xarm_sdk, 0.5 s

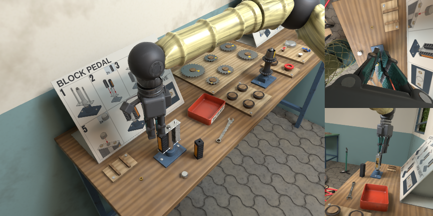R 753 -143 148, 0 -1 -100, 60 -80 1, 9. Camera 525 294 667, 31 -68 -66, -93 -37 -6
arm.set_servo_cartesian([752.9, -143.5, 147.7, 179.6, 0.4, 36.8])
arm.set_gripper_position(71)

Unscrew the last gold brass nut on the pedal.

arm.set_servo_cartesian([736.4, -136.5, 148.5, 180.0, 0.2, 99.4])
arm.set_gripper_position(44)
